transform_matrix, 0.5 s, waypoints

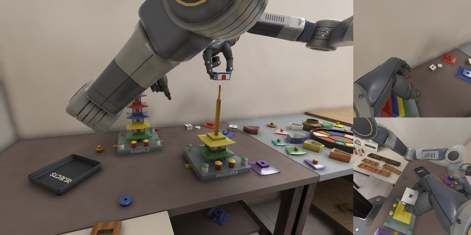R 363 36 314, -42 1 -91, 2 100 0, 25, tips 15 19 124, 15 74 125, 6 45 63, -10 43 56, -22 42 51. L 596 152 212, -1 -37 -93, -100 5 -1, 38, tips 15 -10 124, 15 -83 125, 6 -43 74, -10 -40 66, -22 -39 59. Camera -125 319 334, 92 -27 -29, -28 -96 1
right matrix: -0.907 0.022 -0.420 0.363 0.020 1.000 0.010 0.036 0.420 0.000 -0.907 0.314; gripper: 0.025; thumb: 0.015 0.019 0.124; index: 0.015 0.074 0.125; middle: 0.006 0.045 0.063; ring: -0.010 0.043 0.056; little: -0.022 0.042 0.051
left matrix: -0.046 -0.999 -0.013 0.596 -0.926 0.048 -0.374 0.152 0.374 -0.005 -0.927 0.212; gripper: 0.038; thumb: 0.015 -0.010 0.124; index: 0.015 -0.083 0.125; middle: 0.006 -0.043 0.074; ring: -0.010 -0.040 0.066; little: -0.022 -0.039 0.059

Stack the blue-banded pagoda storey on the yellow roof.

right matrix: -0.906 0.005 -0.423 0.359 0.004 1.000 0.002 0.036 0.423 0.000 -0.906 0.186; gripper: 0.010; thumb: 0.016 0.041 0.119; index: 0.018 0.052 0.120; little: -0.021 0.042 0.050
left matrix: -0.046 -0.999 -0.013 0.596 -0.927 0.048 -0.372 0.152 0.372 -0.005 -0.928 0.212; index: 0.015 -0.084 0.125; ring: -0.010 -0.041 0.066; little: -0.021 -0.039 0.059
